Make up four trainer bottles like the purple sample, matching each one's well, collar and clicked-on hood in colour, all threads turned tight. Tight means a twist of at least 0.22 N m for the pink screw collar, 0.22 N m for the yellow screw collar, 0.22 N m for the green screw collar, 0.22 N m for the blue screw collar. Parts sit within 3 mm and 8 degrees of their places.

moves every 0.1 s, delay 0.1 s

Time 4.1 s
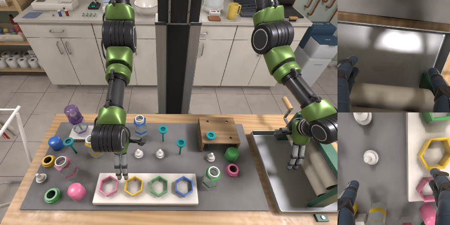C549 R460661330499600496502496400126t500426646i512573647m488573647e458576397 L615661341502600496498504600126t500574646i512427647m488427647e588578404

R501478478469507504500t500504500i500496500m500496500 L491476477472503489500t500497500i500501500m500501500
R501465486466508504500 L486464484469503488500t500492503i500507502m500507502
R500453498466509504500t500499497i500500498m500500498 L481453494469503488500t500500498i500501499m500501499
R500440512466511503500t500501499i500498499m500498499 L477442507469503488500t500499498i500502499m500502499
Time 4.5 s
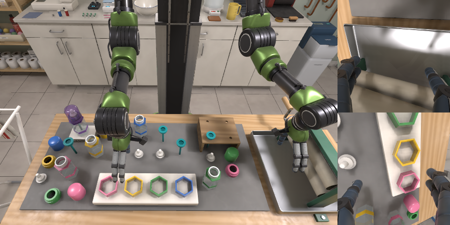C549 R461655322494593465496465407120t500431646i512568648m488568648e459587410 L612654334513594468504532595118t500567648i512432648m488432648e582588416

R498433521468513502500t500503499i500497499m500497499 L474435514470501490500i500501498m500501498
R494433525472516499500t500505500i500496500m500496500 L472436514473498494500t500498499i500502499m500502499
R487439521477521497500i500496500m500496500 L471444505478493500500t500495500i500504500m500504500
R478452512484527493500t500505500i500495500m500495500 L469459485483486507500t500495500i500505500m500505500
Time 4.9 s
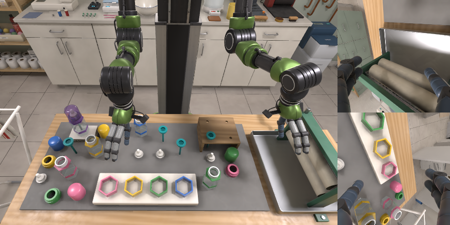C549 R459632328484575436481434427111t500436646i512564647m488564647e459598435 L603632336522576439507561579113t500565645i512435647m488435647e573599439

R470463502490533490500t500506501i500495501m500495501 L467472466487479514500t500495500i500505500m500505500
R465472495494537487500t500501500i500499500m500499500 L463481452491474519500t500495500i500504500m500504500
R463476494496539485500t500504500i500496500m500496500 L459485447495471523500t500495500i500504500m500504500
R463478496497540484500 L454486449499469525500t500495500i500505500m500505500
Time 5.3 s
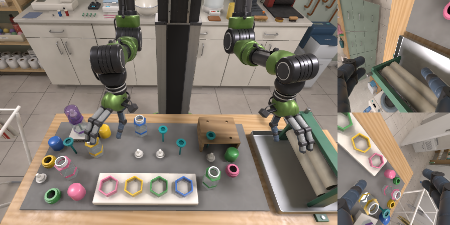C549 R450622328471572437453432444104t500440646i512560647m488560647e457599436 L594625325525572435482569570102t500560646i512440647m488440647e572597433

R463479500498540483500t500504500 L451484454502468526500t500495500i500510500m500510500
R465479503499540483500t500504500i500496500m500496500 L447482462506468526500t500495500i500505500m500505500
R467480505500540482500t500504500i500496500m500496500 L443479468509469526500t500495500i500509500m500509500
R470480506501540481500t500504500i500496500m500496500 L439476475513470525500t500495500i500505500m500505500
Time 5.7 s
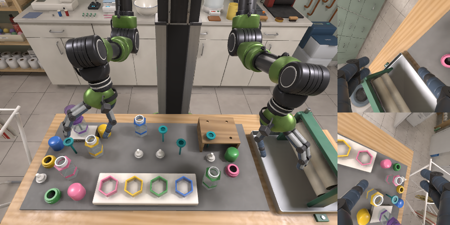C549 R437615328459578453420445478094t500445646i512555647m488555647e454596429 L577620309525582448437554556087t500553645i512448647m488448647e570587412

R472480507502539480500t500504500i500496500m500496500 L436473481517471525500t500495500
R474480508503539480500t500504500i500496500m500496500 L433469488520472523500t500495500i500505500m500505500
R477479509503538479500t500504500i500496500m500496500 L433466495523473522500t500495500i500505500m500505500
R480478510504538479500t500504500i500496500m500496500 L435463502524476520500t500495500i500505500m500505500
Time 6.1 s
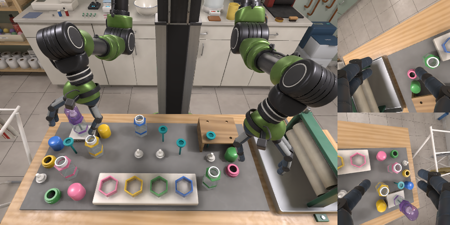C549 R429610329460587471408461509086t500449646i512551647m488551647e450594424 L559613304516594469414529542077t500548645i512454647m488454647e567577401

R482476511504537478500t500504500i500496500m500496500 L441463507524479517500t500495500i500505500m500505500
R485474511504537477500t500504500i500495500m500495500 L454468510520485513500t500495500i500505500m500505500
R488472511504536477500t500504500i500495500m500495500 L468476509515490509500t500499500i500501500m500501500
R490471510505535476500t500504500i500495500m500495500 L482485507t500492499i500506499m500506499
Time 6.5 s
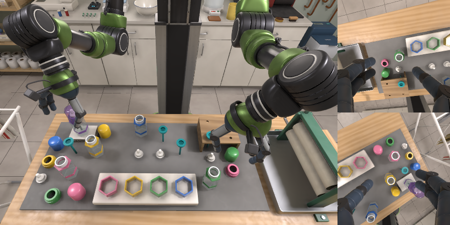C549 R423602333477597490415485550075t500454646i512546647m488546647e443590418 L539602306502600496403503525065t500542645i512460647m488460647e562564389

R493472509505531478500t500504500i500495500m500495500 Lt500499500i500501500m500501500
R495477508504525482500t500504500i500495500m500495500 Lt500491499i500507499m500507499
R497483506503518487500t500501500i500499500m500499500 Lt500501500i500500501m500500501
R499489504502510492500t500509499i500494500m500494500 Li500499500m500499500
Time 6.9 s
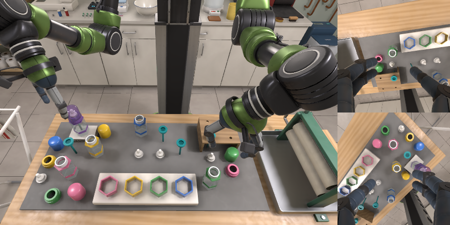C549 R422595335497600499431498573066t500458646i512541647m488541647e438588415 L537600307500600500403500523055t500536645i512464646m488464646e561563388

Rt500501500i500499500m500499500
Rt500509499i500492499m500492499
Rt500498500i500500499m500500499
Ri500501500m500501500
Ri500503500m500503500
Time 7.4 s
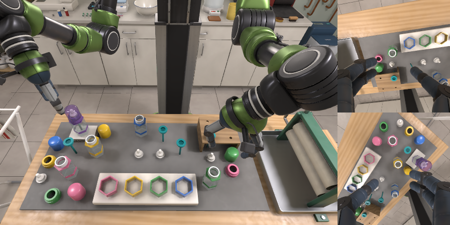C549 R422593336500600500434500575057t500463645i512536646m488536646e437587415 L537600307500600500403500523061t500539645i512461646m488461646e561563388

hold
hold
R501498502 L501499502
R502498503 L502499503
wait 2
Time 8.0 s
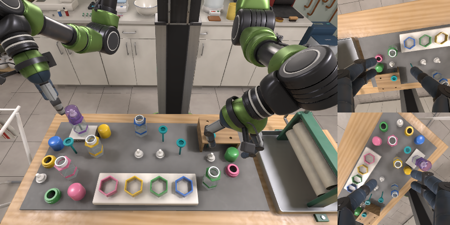C549 R422593336500600500434500575062t500460645i512539646m488539646e437587415 L537600307500600500403500523061t500540645i512461646m488461646e561563388

hold
hold
B495503499
B485510496
B477516494
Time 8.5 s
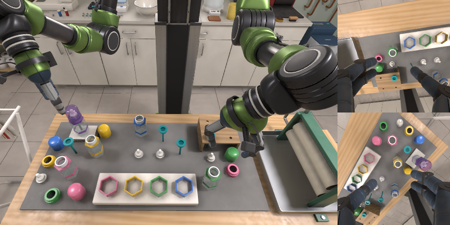C549 R422594337500600501434500575062t500460645i512539646m488539646e438587418 L537601308500600500403500523061t500540645i512461646m488461646e562563391

B477516494
B486510497
hold
hold
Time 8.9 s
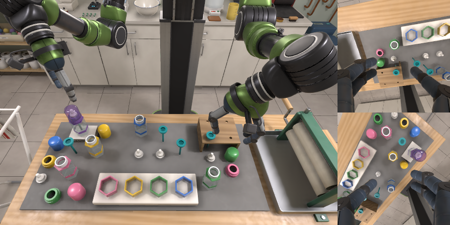C549 R427592349500600500435500576062t500460645i512539646m488539646e442588425 L542599318500600499403500524061t500540645i512461646m488461646e566564397

hold
hold
hold
hold
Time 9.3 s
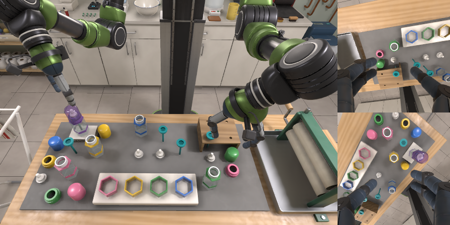C549 R425594345500600501435499576062t500460645i512539646m488539646e442587424 L540601314500600500403500524061t500540645i512461646m488461646e566562396

hold
hold
R500501498
hold
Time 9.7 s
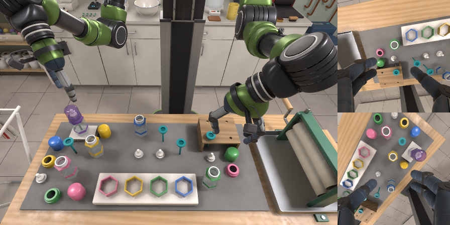C549 R426592348500600500435500576062t500460645i512539646m488539646e442587425 L541600317500600499403500524061t500540645i512461646m488461646e566563397

hold
hold
hold
R502499503 L502499504
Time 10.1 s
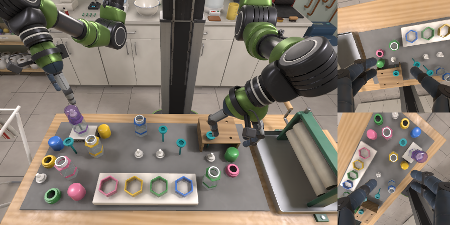C549 R425593346500600500435500576062t500460645i512539646m488539646e442587425 L540600315500600500403500524061t500540645i512461646m488461646e566563396

R502504502e500504498 L502504502e500501497
R501511500e500511498 L501511501e500508497
R501520500e500519498 L501520500e500517497
R500527500e500525499 L500527500e500523498
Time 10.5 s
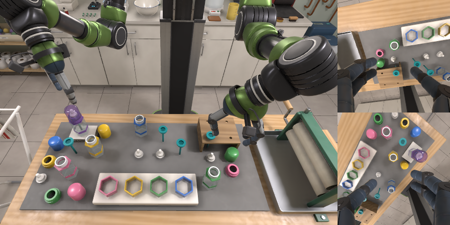C549 R426595347500600500435500576062t500460645i512539646m488539646e442590425 L540602316500600500403500524061t500540645i512461646m488461646e566566396

R501533501e501529501 L501534501e500527499
R501532502e501529501 L501533502e500527499
R501530502e501528500 L501530503e500527499
R501528502e500527499 L501527502e500525498
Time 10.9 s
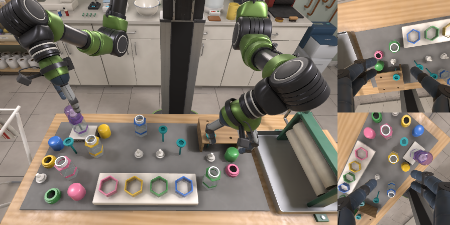C549 R426606346500600500435500576062t500460645i512539646m488539646e442599426 L540613316500600500403500524061t500540645i512461646m488461646e566575397

R501526501e500527498 L501526502e500525498
R501526501e500527498 L501526501e500525498
R501527501e500527498 L501527501e500525498
R501527501e500527498 L501527501e500525498
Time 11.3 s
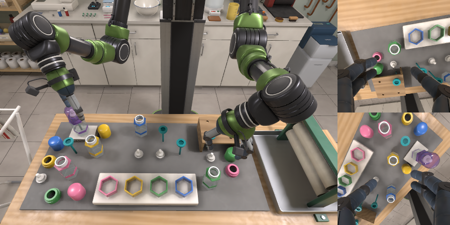C549 R426613347500600500435500576062t500460645i512539646m488539646e442606426 L540620316500600500403500524061t500540645i512461646m488461646e566582397

R501527501e500527498 L501527501e500525498
R501526501e500527498 L501527502e500526498
R501526501e500527498 L501527502e500526498
R501524502e499527497 L501524502e500525498
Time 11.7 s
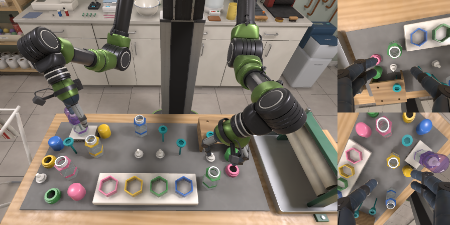C549 R426623346500600500435500576062t500460645i512539646m488539646e442617426 L540630316500600500403500524061t500540645i512461646m488461646e566593397

R500519502e498524496 L501519501e500523497
R500511501 L500511501
R500505501
hold
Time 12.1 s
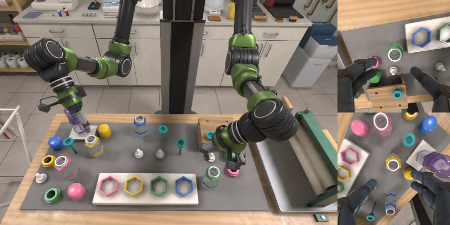C549 R425629347500600500435500576062t500460645i512539646m488539646e442623425 L540636316500600500403500524061t500540645i512461646m488461646e566598396

hold
hold
R501508501 L501510502495500501500
R501518501 L501520502491500503500
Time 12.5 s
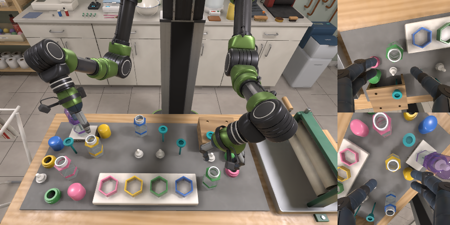C549 R425629347500600500435500576062t500460645i512539646m488539646e442623425 L540636316500600500403500524061t500540645i512461646m488461646e566599396

R501533501 L501529502487500504500
R501543500 L500530502486500504500
R500543500 L500522502
R500536501 L500513502494500502500
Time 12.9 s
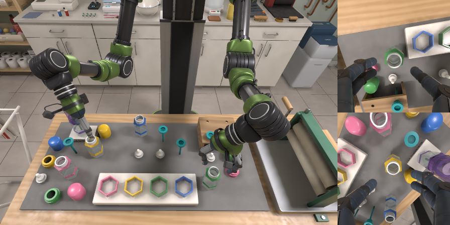C549 R425640346500600501435500576062t500460645i512539646m488539646e444626429 L540645316497599487403500524061t500540645i512461646m488461646e567609404

R500523501
hold
hold
L501499501
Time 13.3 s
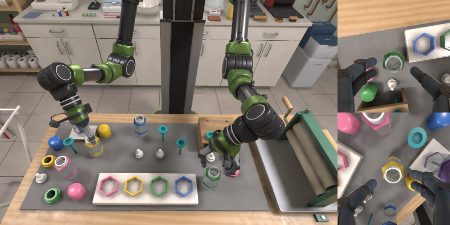C549 R425647346500600501435500576062t500460645i512539646m488539646e445628432 L540647316495599483403500524061t500540645i512461646m488461646e567610405

hold
hold
R501510500499501500500
R502521498
R502530499
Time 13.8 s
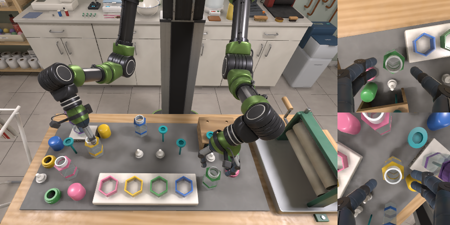C549 R425648346500600500435500576062t500460645i512539646m488539646e445628432 L540647316495599483403500524061t500540645i512461646m488461646e567610405

R501531499t500504500i500496500m500496500
R501527500t500505500i500490500m500490500
R501521501t500505500i500495500m500495500
R501513501t500505500i500495500m500495500
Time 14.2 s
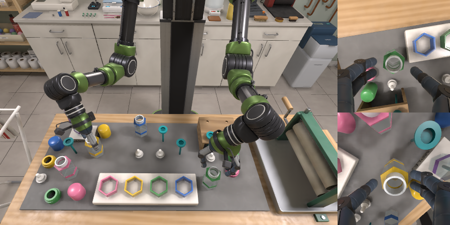C549 R425658345500600500436500577053t500464645i512534646m488534646e447630435 L540647316495599483403500524061t500540645i512461646m488461646e567610405

Rt500505500i500496500m500496500
Rt500505500
Rt500508498i500494499m500494499
Rt500517495i500487497m500487497
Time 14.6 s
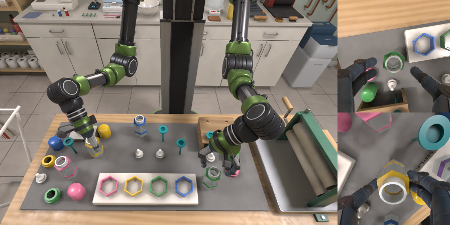C549 R426661345500600500436500577048t500467646i512532646m488531646e447630436 L540647316495599483403500524061t500540645i512461646m488461646e567610405

Rt500523492i500481495m500481495
Rt500521493i500482495m500482495
Ri500481495m500481495
R501494502t500519495
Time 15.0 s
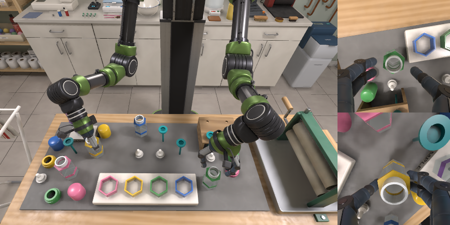C549 R426661345500600500436500577044t500470644i512531646m488531646e447630436 L540647316495599483403500524061t500540645i512461646m488461646e567610405

R501484502i500482496m500482496
R503471499500499500500
R509459494500496500500t500519495
R520458484500489500500
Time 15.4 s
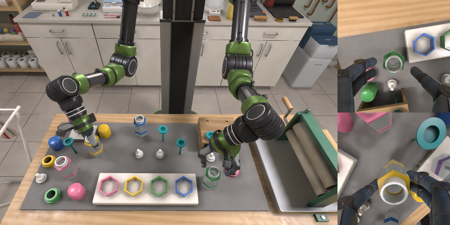C549 R426656345500600500436500576044t500470644i512531646m488531646e446629433 L540647316495599483403500524061t500540645i512461646m488461646e567610405

R535468471500480500500t500518495i500483496m500483496
R547481460500473500500
R556491453500469500500m500484496
R560496450500467500500i500484496
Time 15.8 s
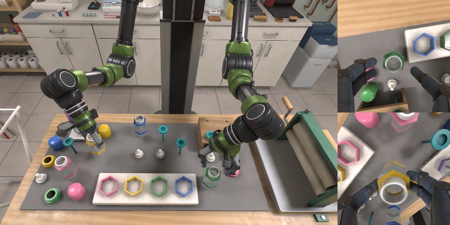C549 R436647336500600500421500561044t500469644i512531646m488531646e447623421 L540647316495599483403500524061t500540645i512461646m488461646e567610405

R561497449500466500500
R561498449500465500500
R561498450499465500500
R556498455499469500500
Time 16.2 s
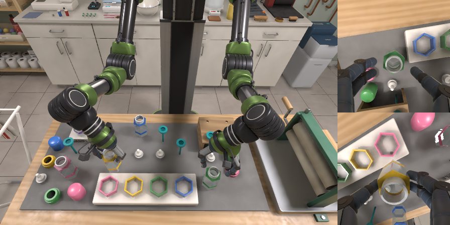C549 R455646319500600501404499528044t500469644i512531646m488531646e453610405 L540647316495599483403500524061t500540645i512461646m488461646e567610405

R545498464499475500500
R531498476499483499500
R517498488
hold
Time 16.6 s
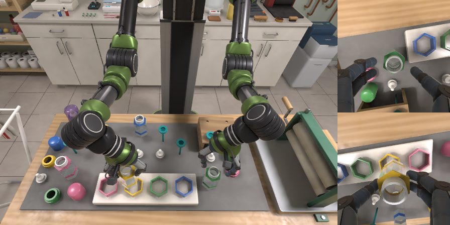C549 R469646308500600500400500502044t500469644i512531646m488531646e457598395 L540647315495599483403500524061t500540645i512461646m488461646e567610405

R503498500
hold
R501499501
hold
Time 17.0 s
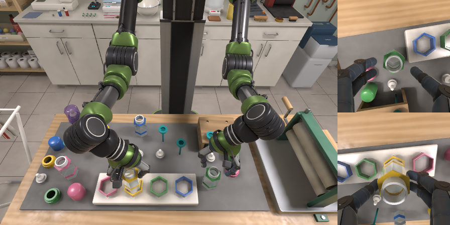C549 R470646307500600500400500500044t500469644i512531646m488531646e458597394 L540647316495599483403500524061t500540645i512461646m488461646e567610405

hold
R500504502500499501500 L499511501
R500510503500498501500 L498522500
R500516503t500517496 L498531500
R500518503500498500500 L499533500t500496500i500504500m500504500
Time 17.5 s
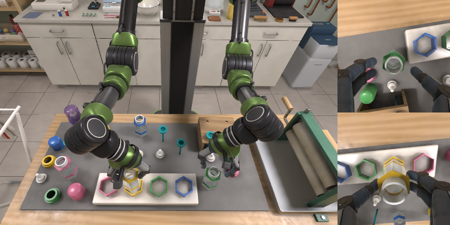C549 R470648307500600500400500499044t500469644i512531646m488531646e458598394 L540651315495599484403500524061t500540645i512461646m488461646e567611406

R500518502 L500529501t500495500i500510500m500510500
R500516502t500513497i500488497m500488497 L500523502499500499500i500505500m500505500
R500510502t500505499i500496499m500496499 Lt500495500i500505500m500505500
Rt500499500i500501500m500501500 L500506502t500495500i500504500m500504500
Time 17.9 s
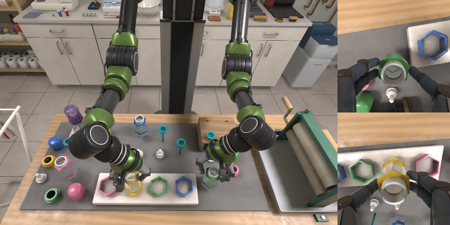C549 R470654308500600500400500497045t500469645i512531646m488531646e458598394 L539660315496599483403500524050t500535645i512467646m488467646e567612407

Rt500498500i500502500m500502500
Rt500497500i500503500m500503500 Lt500496500
Rt500496500i500504500m500504500 Lt500487497i500510498m500510498
R501500501t500494500i500506500m500506500 Lt500478493i500517495m500517495
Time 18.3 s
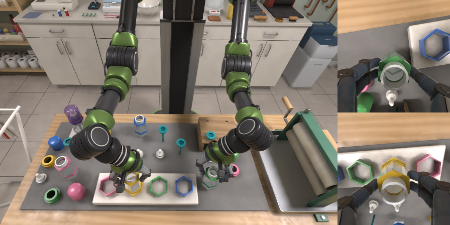C549 R470655308500600500400500497050t500466645i512534646m488533646e458598394 L539661315496598483403501524047t500532645i512469647m488469647e567612407

Ri500504500m500504500 Lt500478493i500519495m500519495
hold
Lt500480495
Lt500481495i500517496m500517496
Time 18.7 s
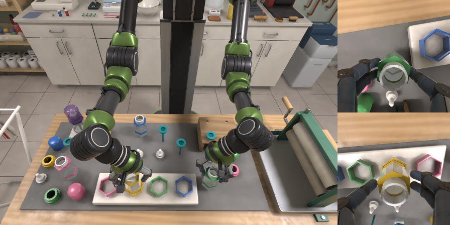C549 R470655308500600500400500497061t500460645i512538646m488538646e458598394 L539661315496598483403501524044t500531645i512469646m488469646e567612407

Rt500499500 Lt500482495
Rt500499500 Li500516496m500516496
Rt500499500 Lt500483495
Rt500500501
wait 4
L500499501
hold
hold
R500488502 L500490501
R500476502 L499479501
R498458502500501500500 L494464500
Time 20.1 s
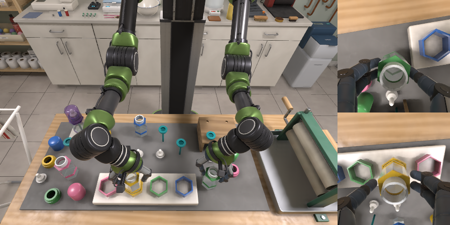C549 R470652307500600500400500497060t500461646i512538646m488538646e458598394 L539659315496598483403501524044t500531645i512469646m488469646e567611407

R493447504500504500500 L486456500500498501500
R478453507500511500500 L469459497500495501500
R461469512500519500500 L453468495500493500500
R443489516501527500500 L438479493500491500500
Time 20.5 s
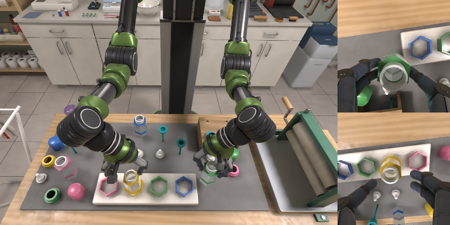C549 R465638309500600499400500507060t500461646i512538646m488538646e455599395 L532647314496598483402500520044t500531645i512469646m488469646e563609404

R432502518500533500500 L429485492500490500500
R425510519500536500500 L425489492500489500500
R423513520500538500500 L425491492500489500500
R423513520500538500500 L431495493499489500500
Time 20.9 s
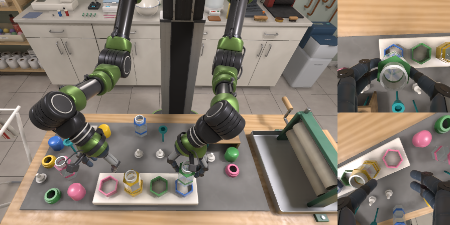C549 R445640313500600500408500538060t500461646i512538646m488538646e448605401 L512643311499599483401501511044t500531645i512469646m488469646e555604402

R423513520500538500500 L440501494499490501500
R424513520500538501500 L457507496499493501500
R427513519500536501500 L474510498
R439511517500531501500 L488509500
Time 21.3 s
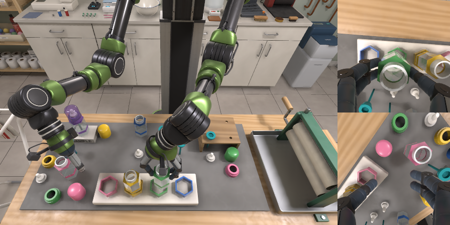C549 R418645319500600500435500576060t500461646i512538646m488538646e438611410 L493645308500599483400500500044t500531645i512469646m488469646e543594398

R453508513499523501500
R472504509499514501500
hold
hold
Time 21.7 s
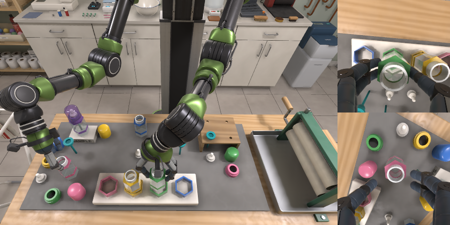C549 R406647322500600500451500587060t500461646i512538646m488538646e434613413 L491646308500598482400500500044t500531645i512469646m488469646e542594398

hold
R500499501
hold
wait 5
R502510501500501500500 L502504502500498500500
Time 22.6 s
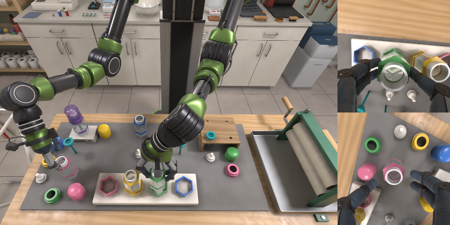C549 R405647322500600500452500588060t500461646i512538646m488538646e434613414 L491646308500598482400500500044t500531645i512469646m488469646e542594398

R503521501 L502509502500497500500
R503530502 L502515503500497500500
R502531501500501500500t500504500i500496500m500496500 L502517502
R502527501t500505500i500495500m500495500 L502517502
